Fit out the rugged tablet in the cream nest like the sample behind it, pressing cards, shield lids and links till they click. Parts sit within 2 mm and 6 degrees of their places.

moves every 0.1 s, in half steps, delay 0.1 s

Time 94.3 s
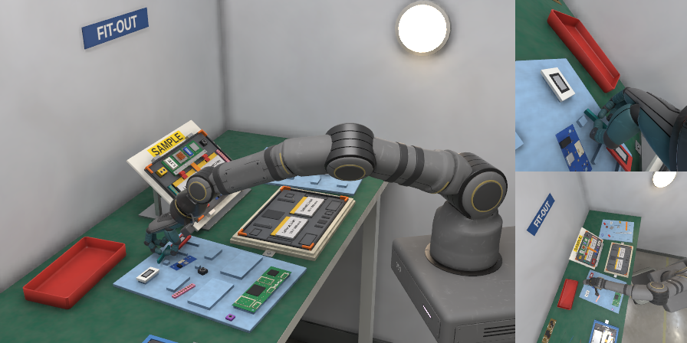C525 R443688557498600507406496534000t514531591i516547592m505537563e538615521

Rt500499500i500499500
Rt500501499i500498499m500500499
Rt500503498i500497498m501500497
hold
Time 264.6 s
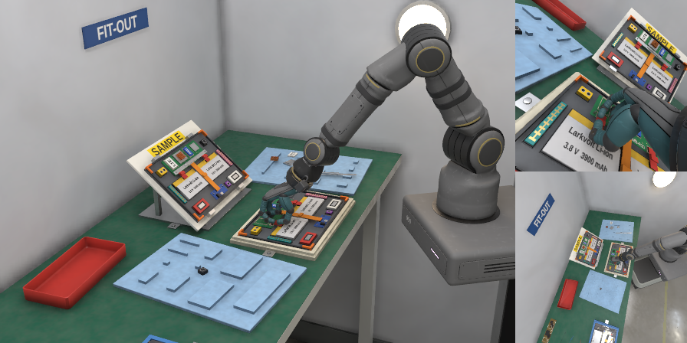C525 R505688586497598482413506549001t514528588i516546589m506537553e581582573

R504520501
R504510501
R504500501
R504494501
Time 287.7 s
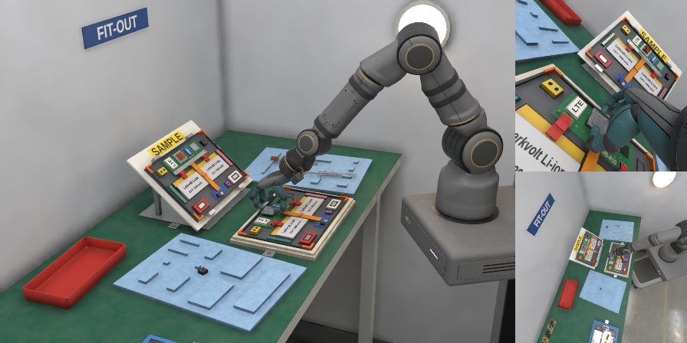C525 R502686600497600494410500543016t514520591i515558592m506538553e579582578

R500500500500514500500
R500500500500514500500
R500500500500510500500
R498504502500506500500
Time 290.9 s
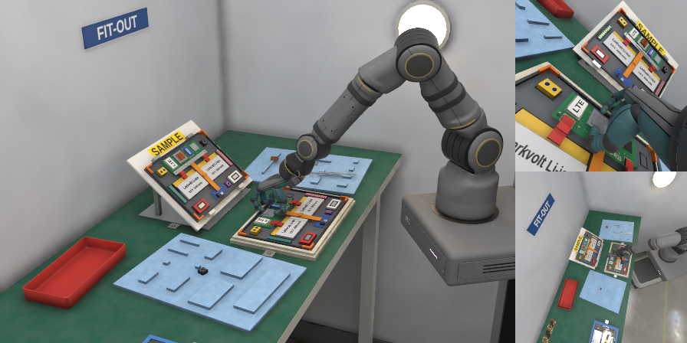C525 R502687600497600494414500551017t515518591i515558592m506538553e578584573

R505474515t499498500i499504500m500499504
R512472531500498500500m500500505
R523478558500494500500t499501500m500500505
R533490578500492498500m500500505
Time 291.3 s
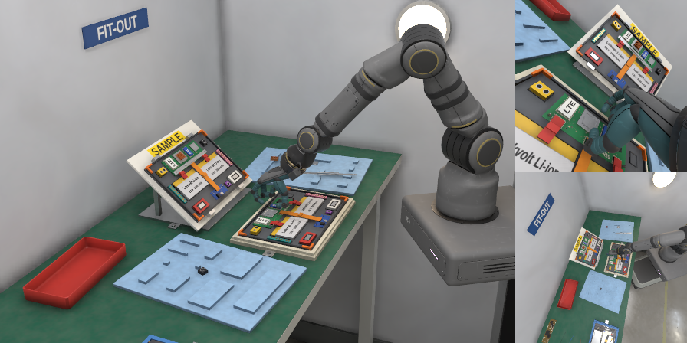C525 R503683604496600494413500550021t514516591i514562592m506537557e580583573

R536496591500492498500
R538498594500492500500i499500499m500499503
R538498594500492500500
R541498600500492500500
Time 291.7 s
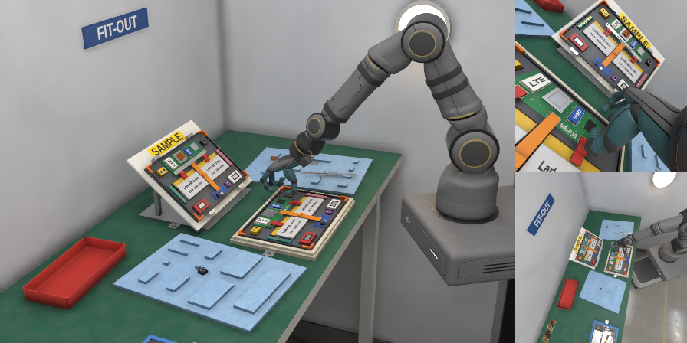C525 R510682619498600494411501545020t514516591i514562591m506537561e585580589

R543498607500490500500
R547498618500490502500e551514592
R551498629500490502500e550518584
R554498636500488502500
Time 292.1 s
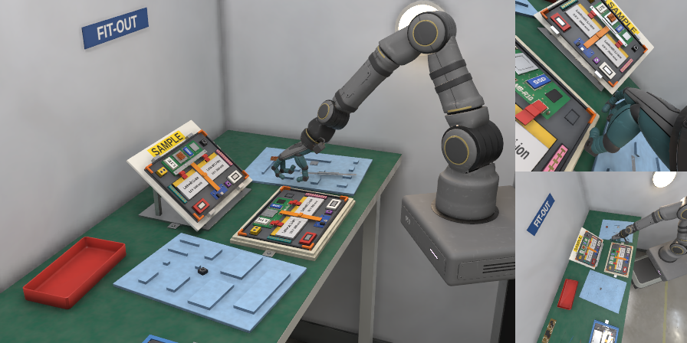C525 R518682638498600494408500540020t514516591i514562591m506536562e593581606

R557500638500488500500
R558502636500488500500
R554506625500490500500
R547512610500490500500
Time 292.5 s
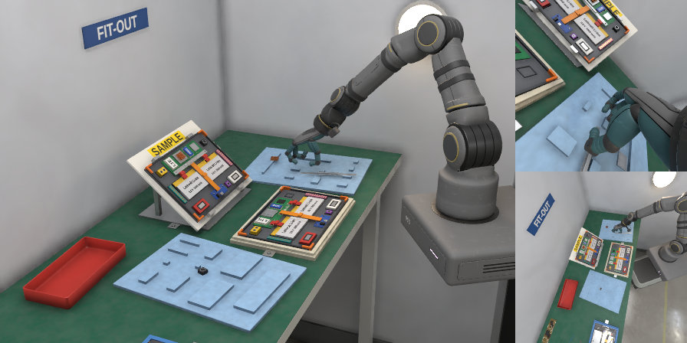C525 R528682662498600493405500533020t514516591i514562591m506536562e600585619

R537520587
R527526567500494500500
R517526544
R511520527
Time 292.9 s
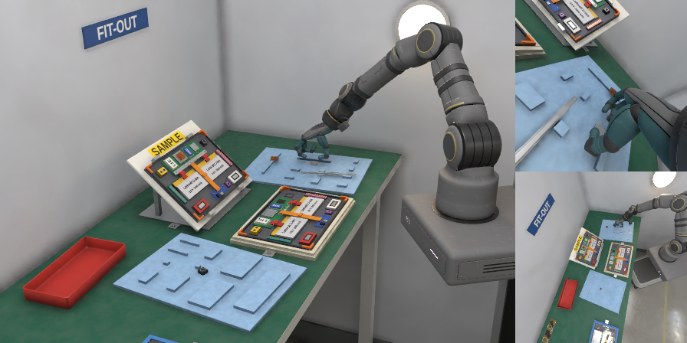C525 R535686679498600493404500528020t514516591i514562591m506536562e603594630

R505512513
R503508507
hold
R500502502
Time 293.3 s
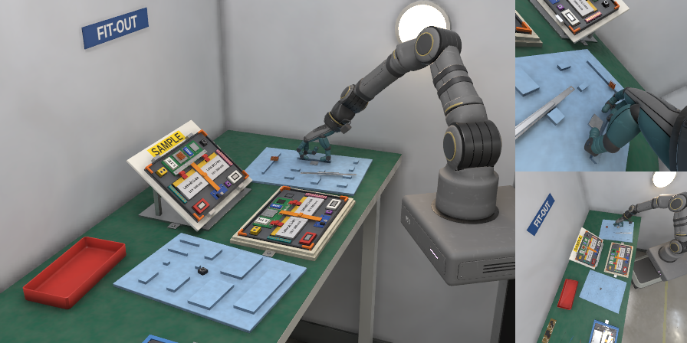C525 R536688681498600493404500528020t514516591i514562591m506536562e604595631

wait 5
R498500498
hold
hold
hold
R498500500500498498500t500504499i500497500
R498504500
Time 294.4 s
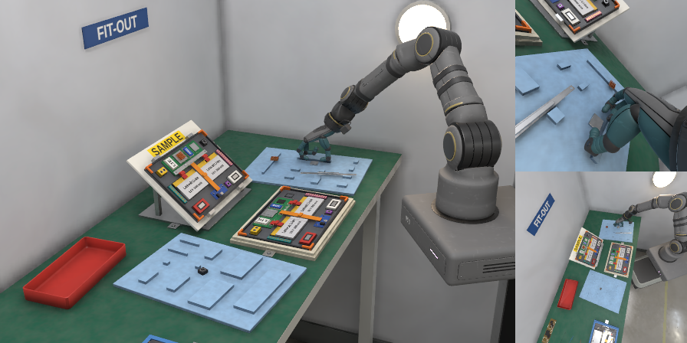C525 R536688681498600493404500528019t514517591i514561591m506536562e604595632

R496508497t500500499i500500501
R498512498t500501500i500498500
R498512498t501509498i502491497m500500498
R498508500t500501500i500499499m500500501
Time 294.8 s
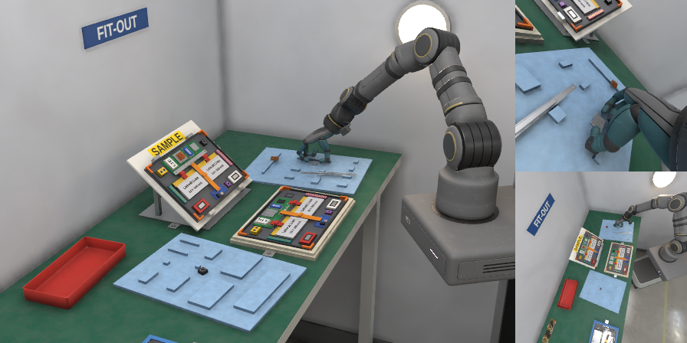C525 R535690680499600493404501527016t514519590i514559591m506536562e603596632

R498504500i500501501
Rt500496501i499504502
Rt500498501
hold
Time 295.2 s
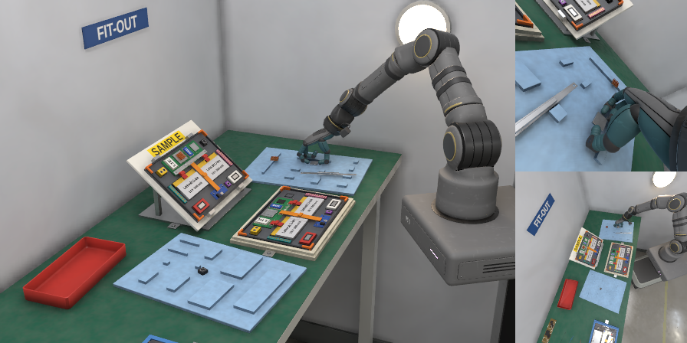C525 R535691681499600493404501527014t514520590i514558591m506536563e603597633

Rt500502500i500498500
Rt501505500i501495500
hold
Ri501495500
Rt500499500i500499500
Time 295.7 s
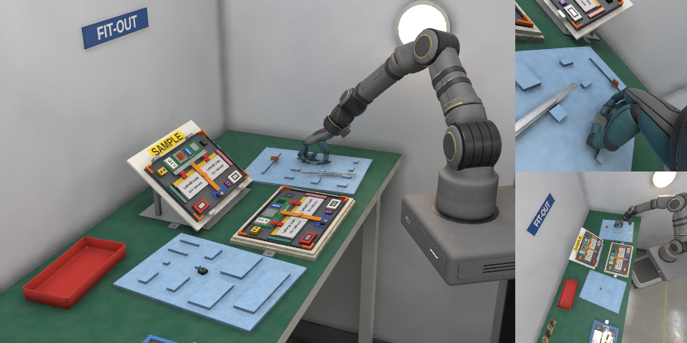C525 R535691681499600493404501527010t514523591i515554592m506536563e603597633

Rt500501499i500498499m500500498
Rt500502498i500497498m500500497
R500492500t500504498i500496498
R498482498t500504499m500500497
R496470491502506500500i501495499m500500497
R491462482502514500500t500505498i501494498
